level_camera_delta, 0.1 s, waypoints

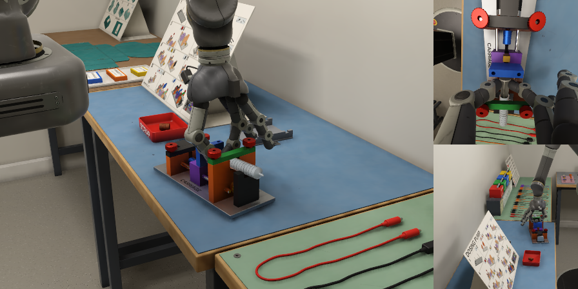R -1 405 946, 4 100 -5, 80 0 60, 11, tips 0 -20 175, 30 108 170, 0 15 177, -30 103 172. Camera 494, -1 38 92, 100 2 0

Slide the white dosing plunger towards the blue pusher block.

R497502505507500506489t500509497i500500499m500485494r500491503
